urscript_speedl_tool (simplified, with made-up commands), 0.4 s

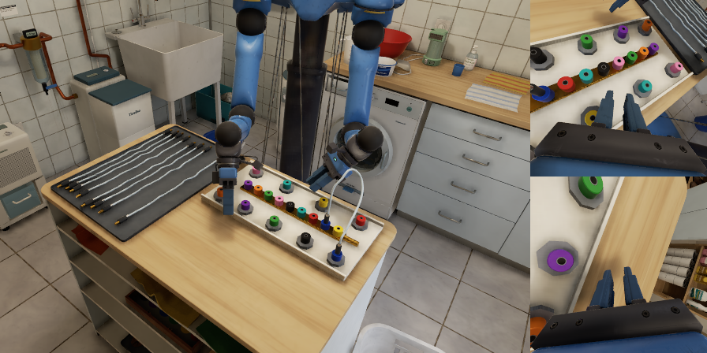R -69 754 841, 4 79 -61, 3 -61 -79, 21. L 188 736 960, -68 73 -8, -23 -10 97, 21. Base. Camera 820, 3 60 80, 100 -5 0

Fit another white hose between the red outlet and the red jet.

right: speedl(in_tool([-0.280, -0.012, -0.019, 0.11, -0.43, -1.08]), a=5)
right: rq_move(197)
left: speedl(in_tool([0.137, 0.145, 0.163, -0.31, -0.02, 0.43]), a=5)
left: rq_move(136)
set_base([0.000, 0.000, 0.000])
